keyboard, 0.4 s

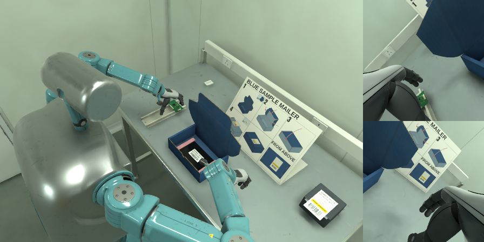R 201 964 567, 0 100 0, 90 0 43, 49, tips 15 15 124, 21 78 126, 4 79 125. L -48 989 1031, 0 100 0, -82 0 -58, 96, tips 15 14 122, 21 -108 123, 4 -109 124. Base. Camera 1093, 0 72 69, 100 0 0

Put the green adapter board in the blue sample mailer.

L> d13 f21 w78 e1
